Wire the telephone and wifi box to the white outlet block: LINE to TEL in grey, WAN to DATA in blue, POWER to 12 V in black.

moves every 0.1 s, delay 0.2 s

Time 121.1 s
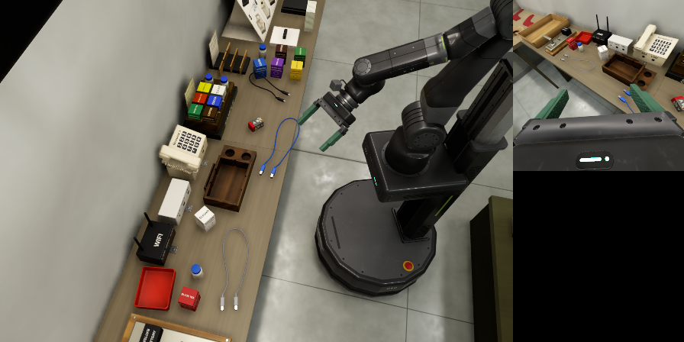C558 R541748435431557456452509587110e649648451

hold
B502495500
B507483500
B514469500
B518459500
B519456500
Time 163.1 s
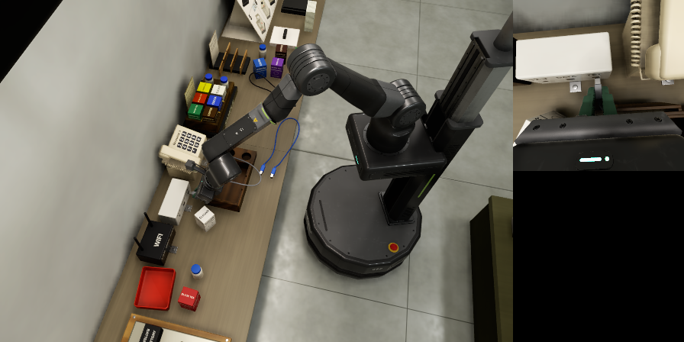C558 R450806419449585513523499597012e537690446

R496501500
R494501501
R492501502
hold
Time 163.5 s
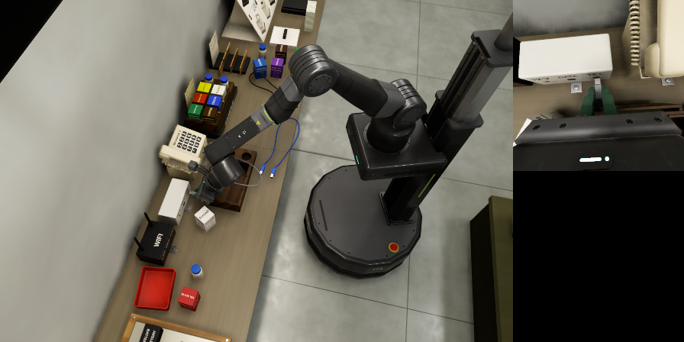C558 R450806418448584514523499597012e537690445

hold
R495501501
R497501500
R499501500
R500501500
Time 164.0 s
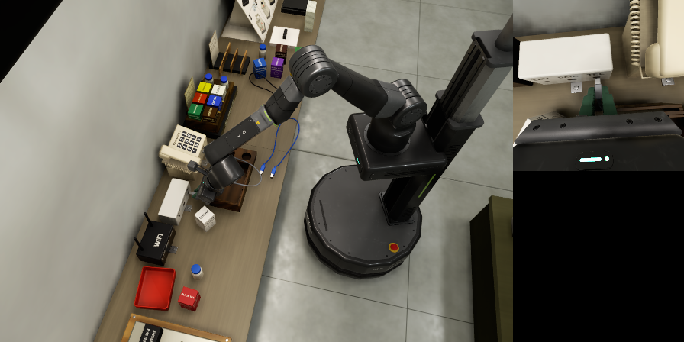C558 R450806418448584514524499597012e537690445

R501501501
hold
hold
R500500501
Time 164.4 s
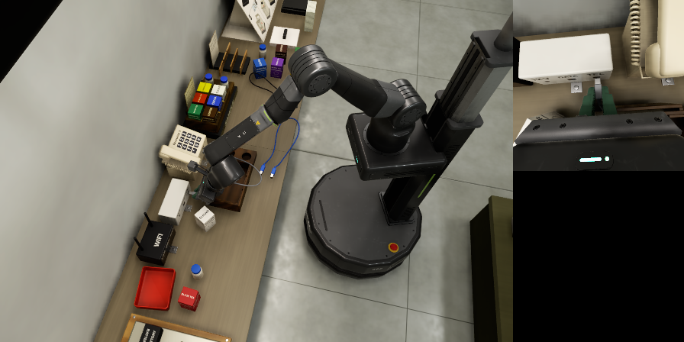C558 R450806418447584514523499597012e537690445

R499499501
R498499501
R496499501
R494499502
R492499502
R492499502
hold
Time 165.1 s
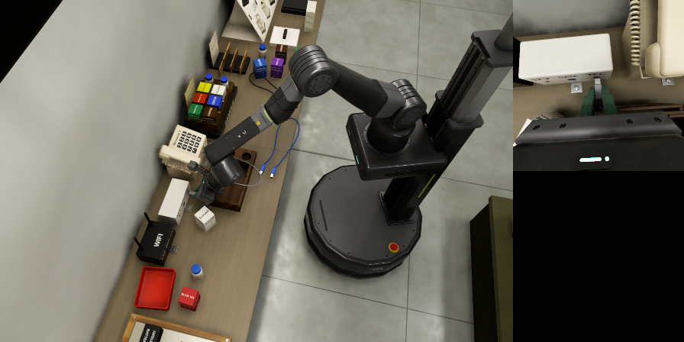C558 R450806418448584514524499597012e537690445

hold
R494499501
R497499501
R499499501
R500499501
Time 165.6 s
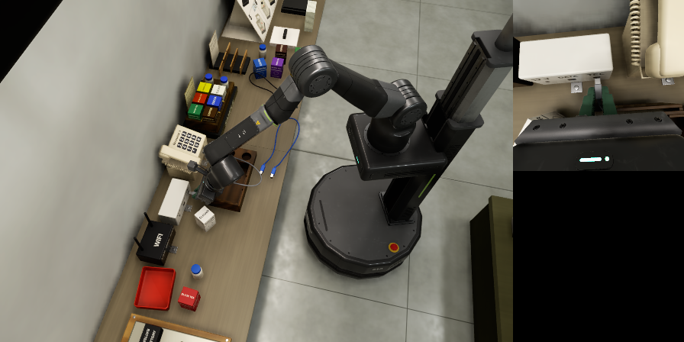C558 R450806418448584514524499597012e537690445

R500499501
R500499501
hold
hold
R500501501
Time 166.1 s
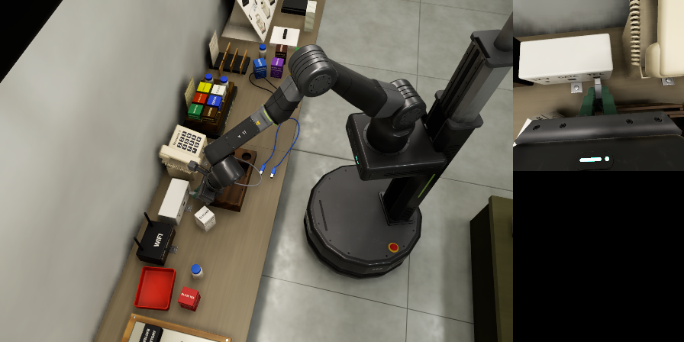C558 R450806418447584514524499597012e537690445

R500502501
R498503501500500501500
R496503502
R494503502
R492503502
R492502502
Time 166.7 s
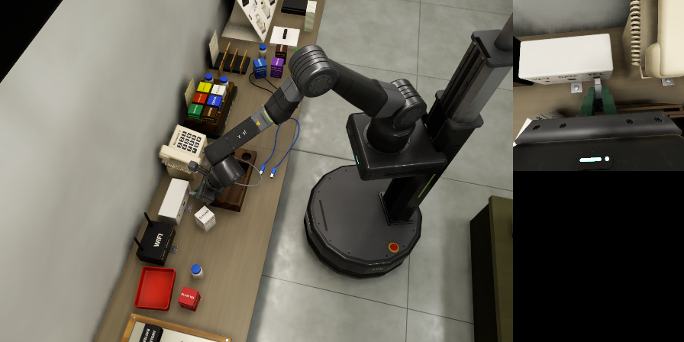C558 R450806418447584514523499597012e537690445

R492502502
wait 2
R494502502
R497502501
R499502501
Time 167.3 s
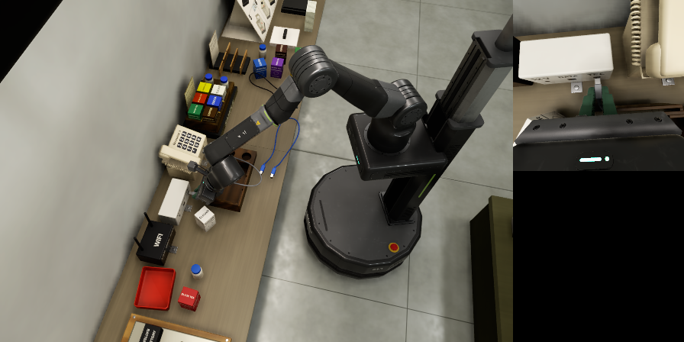C558 R450806418448584514523499597012e537690445

R500502501
R500502501
hold
hold
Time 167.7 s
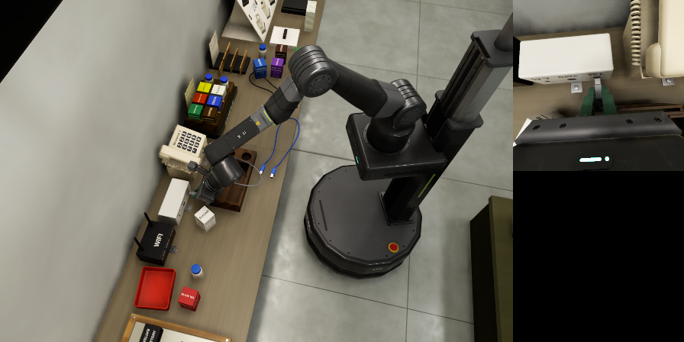C558 R450806418447584514523498597012e537690445

R500501500
R499501500
R497500500
R495500501
R493500501
R492500502
hold
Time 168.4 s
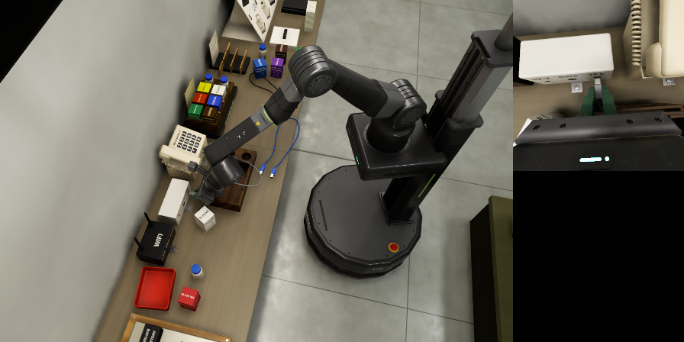C558 R450806418448584514523499597012e537691445

R492500502
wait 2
R494500501
R496500501
R498500500
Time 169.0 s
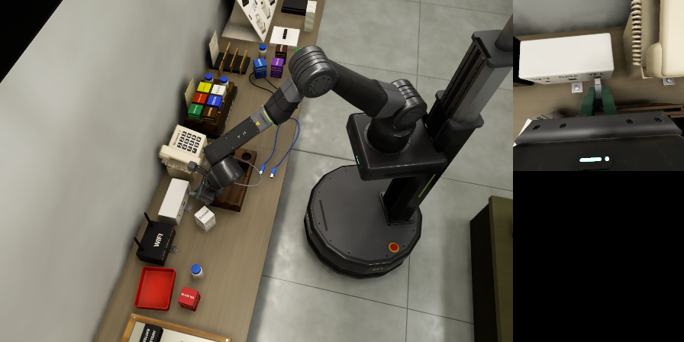C558 R450806418448584514523499597012e537691445

R500500500
hold
R500500501
hold
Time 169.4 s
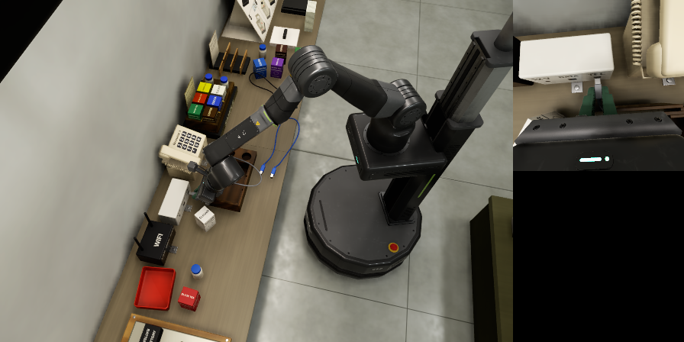C558 R450806418448584514523498597012e537690445

hold
R500500502
R501500503
R499500504
R497500504
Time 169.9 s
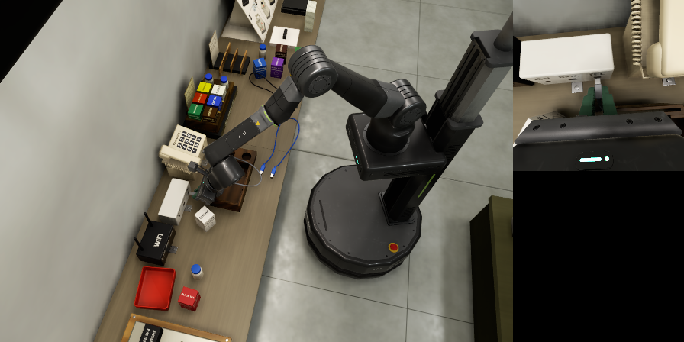C558 R450806418447584514523499597012e538690445

R494500504
R492500504
hold
hold
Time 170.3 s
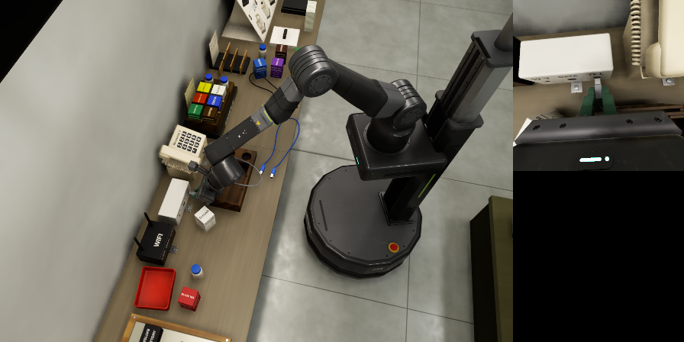C558 R450806418447584513523499597012e537690445

R496500502
R500500502
R502499501500500500500
R504497501500500499500
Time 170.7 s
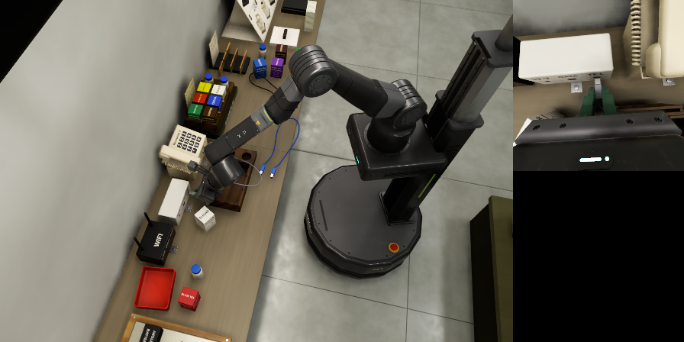C558 R450806418447584513523499597012e537690445

R504495500499500498500
R503493499498500496500
hold
hold
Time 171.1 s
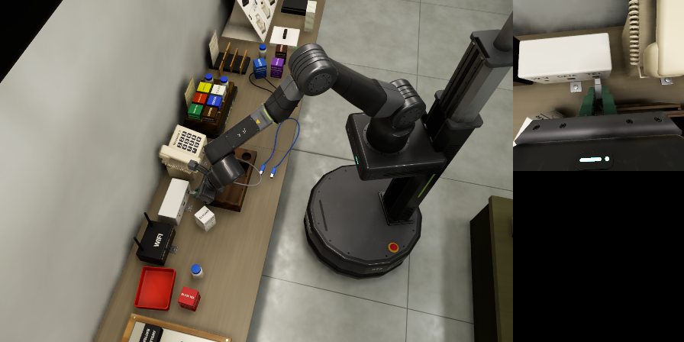C558 R451805418449585513523499597012e538689446

R501499500500499500500
hold
hold
R498500501
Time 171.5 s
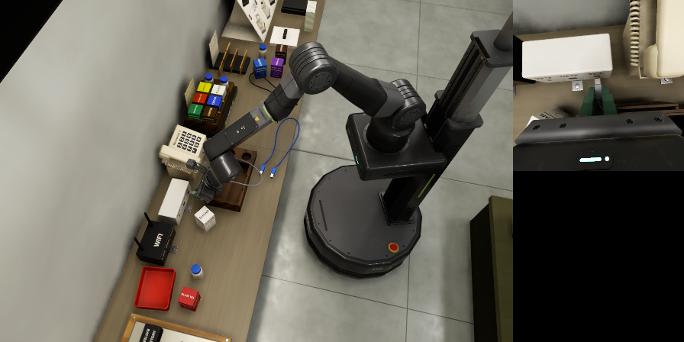C558 R451804418451586512522500597012e538689446

R495500502500501500500
R494499502
R495499502
hold
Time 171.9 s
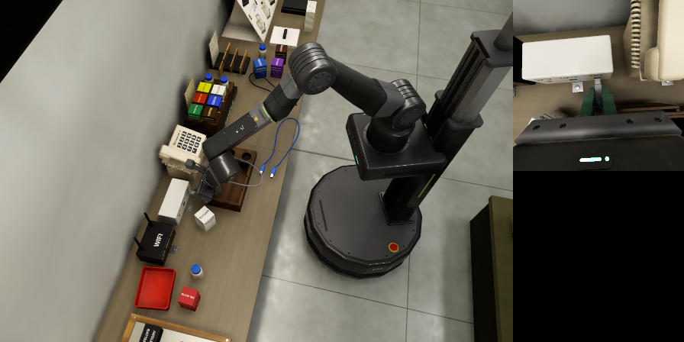C558 R450804418451586512523500597012e537690446

R498499501499500500500
hold
hold
R496500502
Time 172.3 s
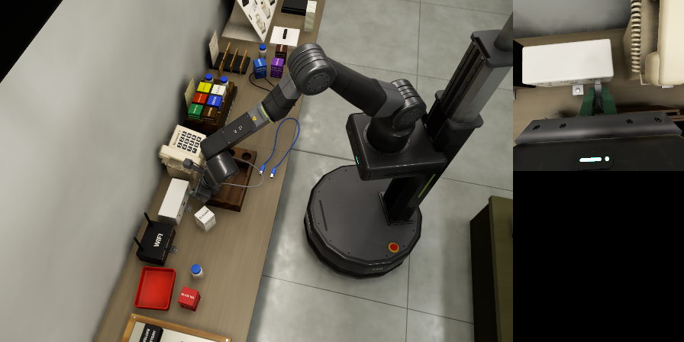C558 R449804418452587511523500597012e537690447

R493500503501500502500
R491500503
R490500503500500502500
R492500503
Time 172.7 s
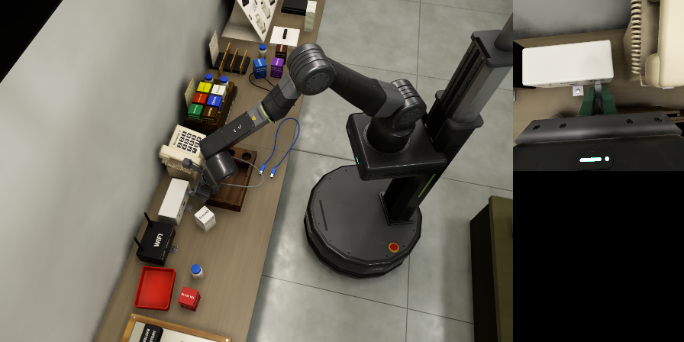C558 R448804418451586512523499597012e536691447

hold
hold
R492500503
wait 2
R494500503
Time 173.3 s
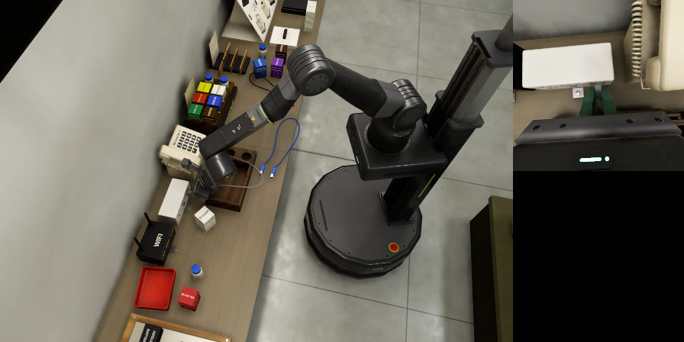C558 R447804419451587512523499597012e536691447

R497500502500501501500
R500500501500501500500
R502500501
hold
R502500502
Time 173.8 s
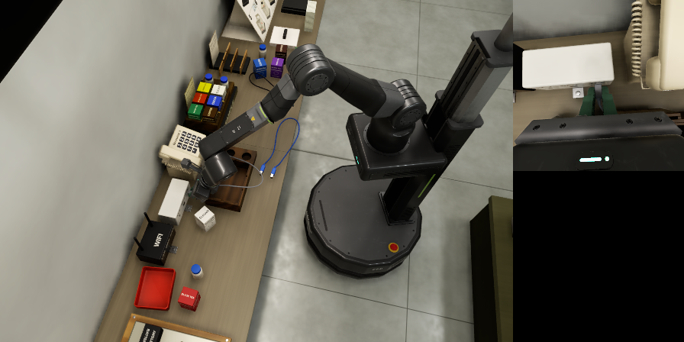C558 R447804419451587512523500597012e536691447

hold
hold
R502500502500500499510
hold
hold
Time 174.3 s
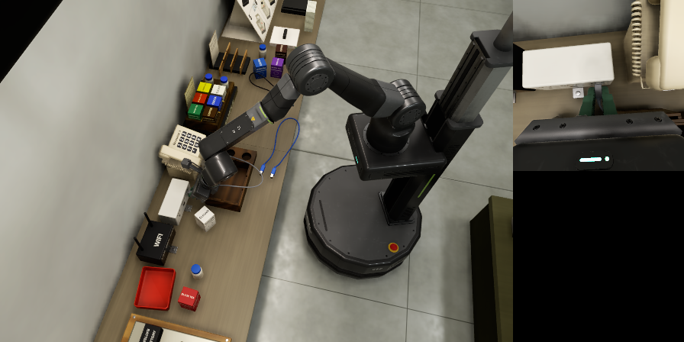C558 R447804419451586512523500597012e536691447

hold
hold
hold
R502489500500500502500
R504479500500500504500
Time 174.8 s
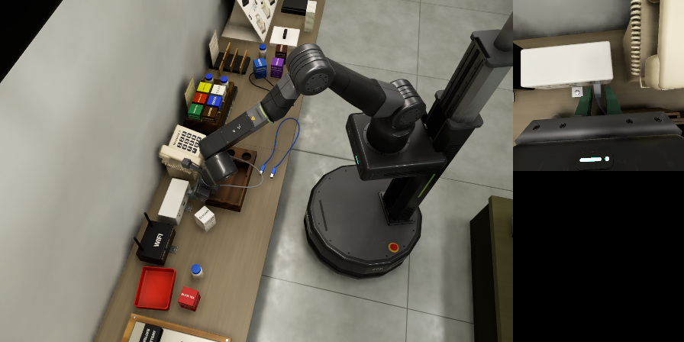C558 R448805419452587512523499597022e536691447

R507471498502499508500
R507470497504498511540
R503475496504496514540
R499483498504494516540
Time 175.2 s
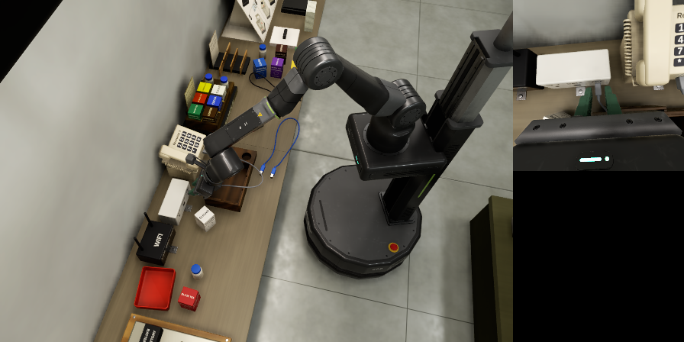C558 R450794418442580514522499598022e543683446

R498489498504493515540
R499492497503492513521
R500495497502491512500
R500495497502490511500
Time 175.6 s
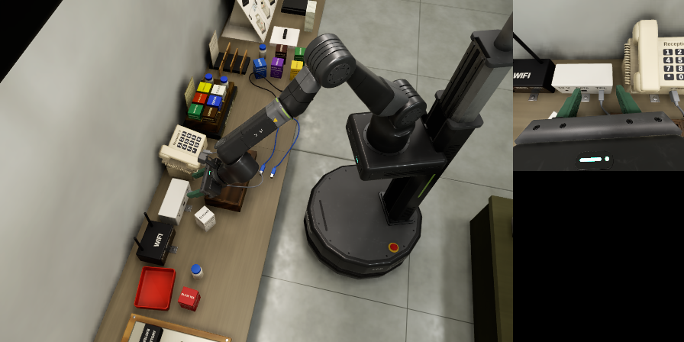C558 R449789416425565510512498599065e548680443

R501495496502489509500
R502495495502487507500
R505496492501485504500
R507496489501483500500
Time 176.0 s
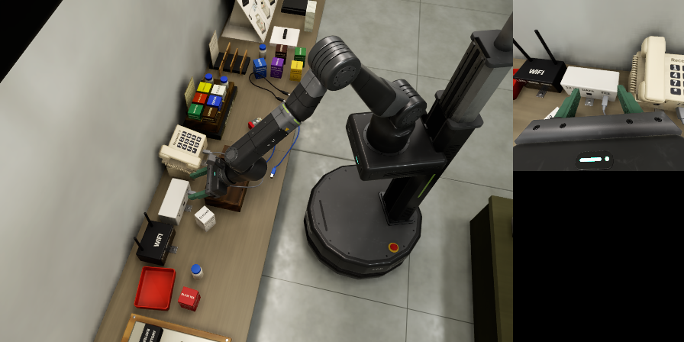C558 R449787414416554498494496600066e550679440

R509498487499483497500
R511500486498483495500
R512501485497483494500
R512500485496484493500
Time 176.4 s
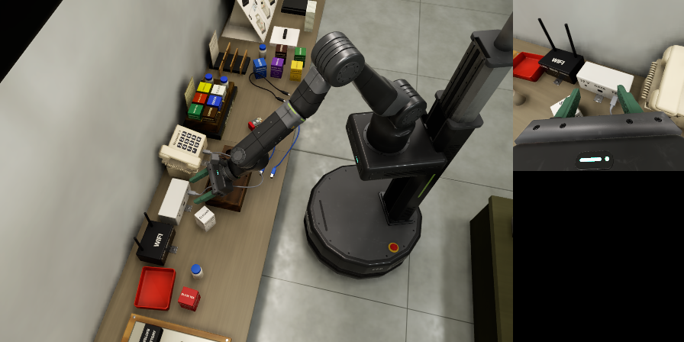C558 R453787408421557476469497595066e551677442

R513501485496484493500
R514501485498483493500
R513500487500483493500
R512501489502484493500
